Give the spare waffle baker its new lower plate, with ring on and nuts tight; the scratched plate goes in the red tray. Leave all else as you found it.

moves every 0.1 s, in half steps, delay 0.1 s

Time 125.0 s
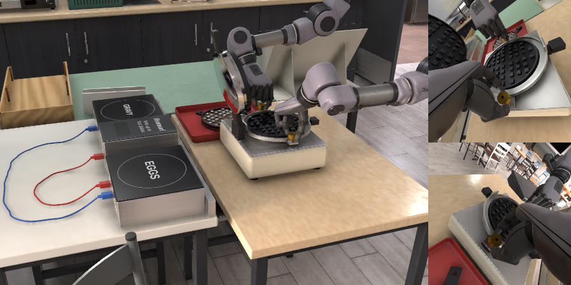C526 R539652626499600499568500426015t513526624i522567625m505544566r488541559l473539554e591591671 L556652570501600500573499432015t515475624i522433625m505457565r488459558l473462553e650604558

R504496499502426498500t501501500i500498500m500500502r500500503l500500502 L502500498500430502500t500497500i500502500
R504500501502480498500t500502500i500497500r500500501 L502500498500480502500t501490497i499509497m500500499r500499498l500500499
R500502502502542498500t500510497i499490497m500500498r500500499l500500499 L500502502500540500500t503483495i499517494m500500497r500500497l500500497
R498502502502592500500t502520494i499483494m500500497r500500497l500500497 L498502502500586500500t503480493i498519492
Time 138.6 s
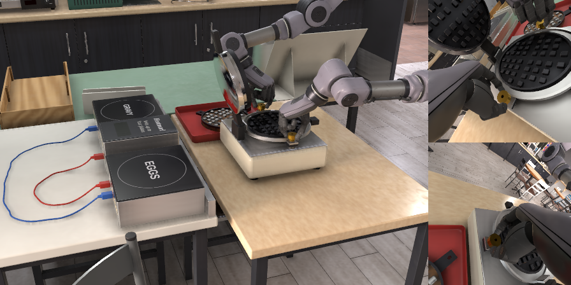C526 R539652626500600500591500459011t514528624i522564625m505543573r489540565l473538559e583585664 L557653570500600500593500463008t512469623i522436624m505457570r489460562l473462556e657606563

R497500504500618500500t504513497i499490497m500500497r500500497l500500498 L497496504502612500500t504490498i499508498m500500497r500500497
R497500504498622500500t505515496i499488496m500500497r500500497l500500498 L499496504502614500500t503488497i499511497m500500497r500499497l500499498
R499500504498620500500t505518495i499486495m500500497l500500498 L501498506502610500500t502485496i499513496m500500497l500499498
R502500502498620500500t505519494i499484494m500500497r500501497l500500498 L501498504500612500500t503484495i499515495m500500497r500499498l500499498
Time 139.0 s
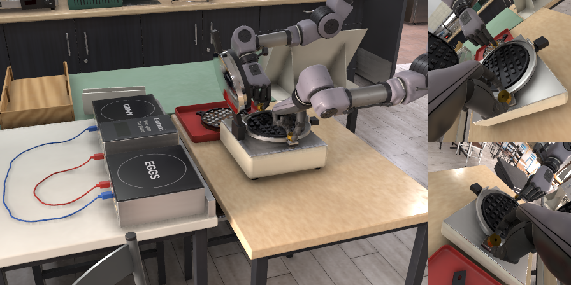C526 R538652626500600501531501405010t513529624i522563625m505544569r489540561l473538556e600597677 L556652570500600500539500408009t515469624i522435625m505456567r489460559l473462554e640601555

R504500503500622502500m500500497l500501498 L501498504500614500500t504481493i499517494r500499498l500499498
R504500501500622502500m500500497r500501497l500501498 L504498503500614500500t504480493m500499498
R504498501498612502500m500500497l500501498 L504498501500604500500r500499499l500499499
R502498500498572502500 L504496501500566498500t504481493m500499499l500499499
